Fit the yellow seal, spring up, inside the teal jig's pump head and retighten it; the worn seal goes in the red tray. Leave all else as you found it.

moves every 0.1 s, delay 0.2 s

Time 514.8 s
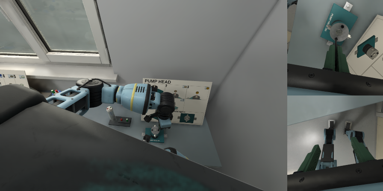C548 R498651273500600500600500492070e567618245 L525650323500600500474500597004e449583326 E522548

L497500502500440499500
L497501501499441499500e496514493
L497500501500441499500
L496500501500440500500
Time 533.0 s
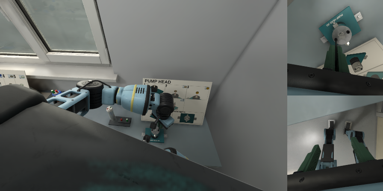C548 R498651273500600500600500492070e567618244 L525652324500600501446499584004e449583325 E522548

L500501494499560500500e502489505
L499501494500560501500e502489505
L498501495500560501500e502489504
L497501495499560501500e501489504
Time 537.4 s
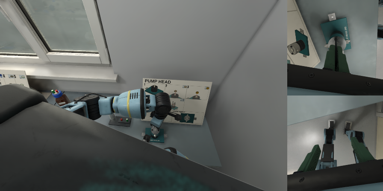C548 R499651273500600500600500492070e567618245 L522652324500600500448500414004e445596318 E522548

hold
L499503500
L499502500
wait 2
L499503500
hold
L499504500
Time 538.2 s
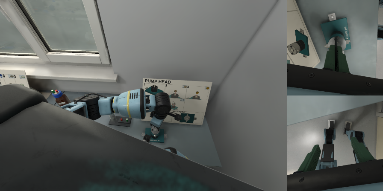C548 R499651273500600500600500492070e568618245 L522652324500600500449500414004e445596318 E522548

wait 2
L499503500
L499502500
hold
L498502500
L498503500
L499503500
hold
L500501500
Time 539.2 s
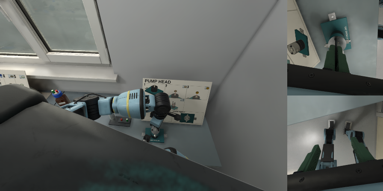C548 R499651273500600500600500492070e567618245 L521652324500600500449500414004e444596317 E522548

hold
hold
L501501501500525500500
L503501502500549501500
L504501502500559501500e505483512
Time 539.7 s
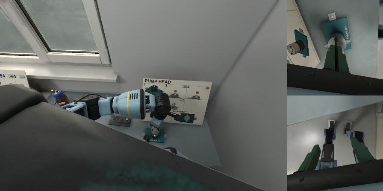C548 R499651273500600500600500492070e567618245 L521652324500600500445500416004e445595318 E522548

L504501501500560501500e505483512
L504501499500560500500e505485510
L505501498500560500500e506486508
L504501497500560501500e506486507
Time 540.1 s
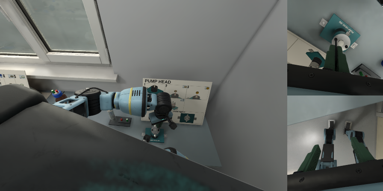C548 R498651273500600500600500492070e567618244 L523652325500600500401500488004e447588323 E522548

L504501496500560501500e506487506
L503501496500560501500e506488506
L502501495499560501500e505488506
L501501494499560501500e505489505
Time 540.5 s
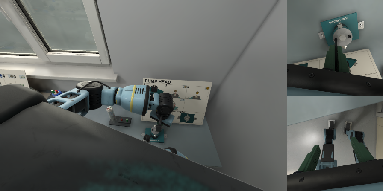C548 R498651273500600500600500492070e567618245 L524652324500600501421499561004e449584325 E522548

L500501494500560501500e504489504
L499501494500560501500e504489504
L498501494500560501500e503489504
L497501494500560501500e503489504
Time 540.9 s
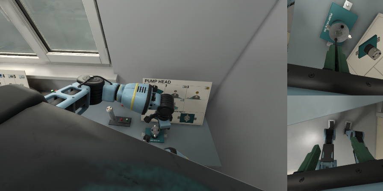C548 R498651273500600500600500492070e567618245 L525652323500600501498499600004e451578327 E522548

L497501495500560502500e503489504
L496501496499560502500e502489504
L495501497499560501500e501489504
L495501498500560501500e500489504
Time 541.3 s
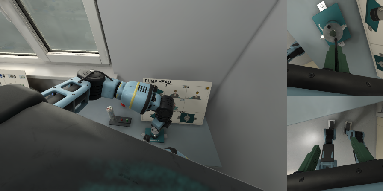C548 R498651273500600500600500492070e567618245 L524652321500600501577499564004e452573329 E522548

L495501499500560501500e501489503
L495501500500560502500e501489503
L495501501500559501500e502490502
L496501502500558501500e502490502
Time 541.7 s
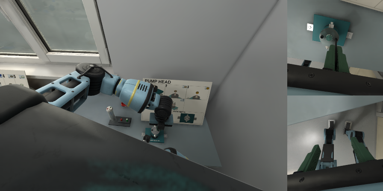C548 R498651273500600500600500492070e567618244 L523652321501600501598500480004e452568331 E522548

L497501503500555501500
L498498502500535501500
L499495500500508501500
L500494498500477501500
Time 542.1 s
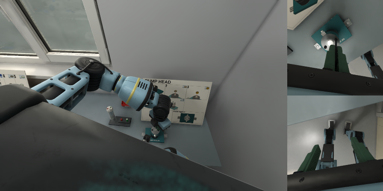C548 R499651273500600500600500492070e567618245 L521652322501600500550500413004e452564332 E522548

L502496496500454500500
L504499496500443499500e499509498
L504500498500441499500e500509498
L505500499500441499500e500510498
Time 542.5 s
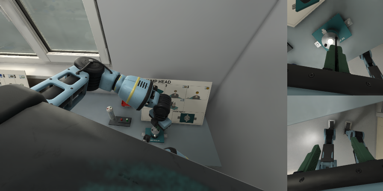C548 R499651273500600500600500492070e567618245 L521651321500600500569500428004e452565332 E522548

L505500499500440499500e500511497
L505500499499440499500e500511496
L504500501499441500500e500511496
L504501502499441500500e500512496
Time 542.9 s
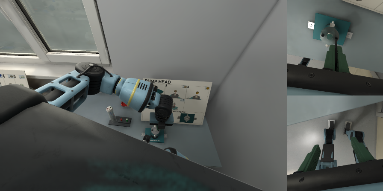C548 R498651273500600500600500492070e567618244 L523651320500600500600500507004e452569331 E522548

L503501503500440500500e499512497
L503499504500440499500
L502500504500441499500
L501500505500441500500e498510496
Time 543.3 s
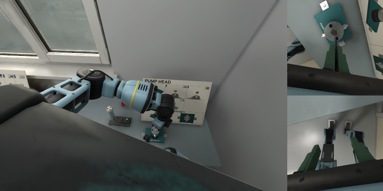C548 R498651273500600500600500492070e567618244 L525651321500600500557500582004e452574329 E522548

L500501505500440500500e498509496
L499500504500440499500e496510495
L498500503500441499500e494512495
L497500503499441499500
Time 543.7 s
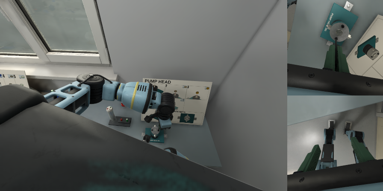C548 R498651273500600500600500492070e567618245 L525650323500600500473500596004e451578327 E522548

L496501503499441499500
L496500503500440500500e494512494
L495500501500440500500e495511494
L496500500500441499500e494513493
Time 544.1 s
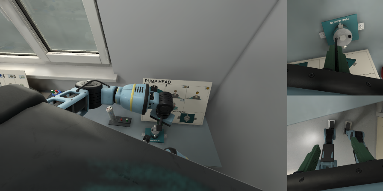C548 R498651273500600500600500492070e567618244 L524651324500600500408501540004e448584325 E522548

L495500499500441499500e494515491
L496501498500440500500e496515490
L497500497500443500500e497514490
L498501497500463499500
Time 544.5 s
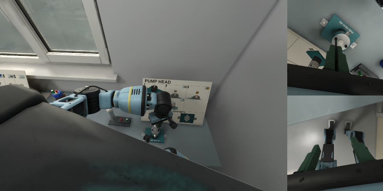C548 R498651273500600500600500492070e567618244 L522651324500600500411500454004e446590322 E522548

L499503499500486499500
L500504500
L500505500
L500504500
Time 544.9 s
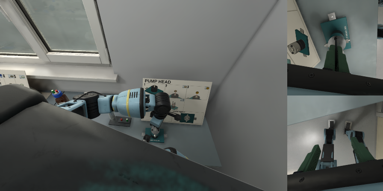C548 R499651273500600500600500492070e567618245 L521651324500600500448501414004e444594319 E522548

hold
hold
L502501501500523501500
L503501502500546501500
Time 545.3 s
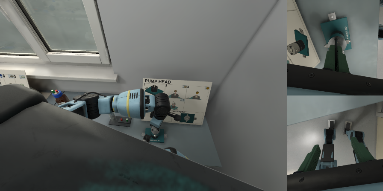C548 R499651273500600500600500492070e567618245 L521652324501600500448501414004e444595318 E522548

L504501502500556501500e505484511
L505501501500556500500e505484511
L505501500500556500500e505486509
L505501499500557500500e506487507
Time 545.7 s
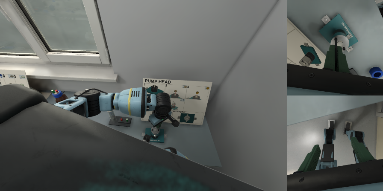C548 R499651273500600500600500492070e567618245 L522652325500600500412500453004e446591321 E522548

L505501498500557501500e506488506
L504501497500556501500e506488505
L504501496500556500500e505489505
L503501495499556500500e505489505
